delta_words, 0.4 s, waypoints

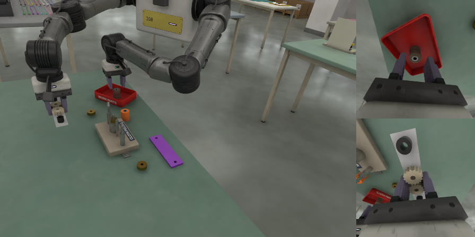R -341 421 639, 0 100 0, -86 0 -51, 32. L -221 467 931, 0 100 0, -88 0 -47, 43. Base. Camera 539, 5 55 83, 100 -9 0

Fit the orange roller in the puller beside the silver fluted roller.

R right 0 close 32 L right 42 up 7 near 96 cw 25 open 3 B500500500
